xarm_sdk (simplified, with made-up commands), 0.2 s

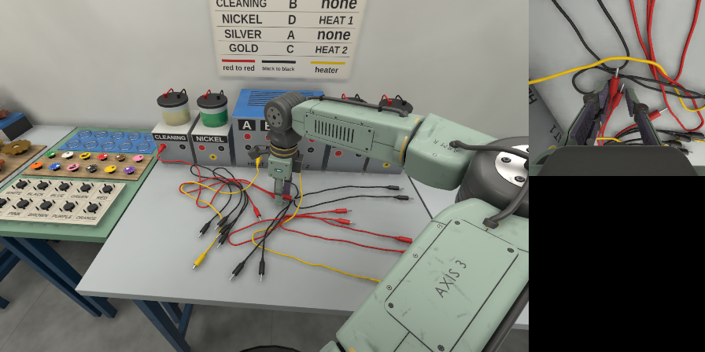R 706 -10 822, 1 0 -100, -97 23 -1, 29. Base. Camera 239 5 1301, 75 5 -66, 6 -100 0
arm.set_servo_cartesian([706.1, -9.6, 821.7, -179.7, 0.2, -103.1])
arm.set_gripper_position(205)
base.move(0.0, 0.0, 0.0)

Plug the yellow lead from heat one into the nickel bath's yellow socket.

arm.set_servo_cartesian([705.5, -15.6, 819.7, -179.9, 0.1, -103.2])
arm.set_gripper_position(269)
base.move(0.0, -0.1, 0.0)
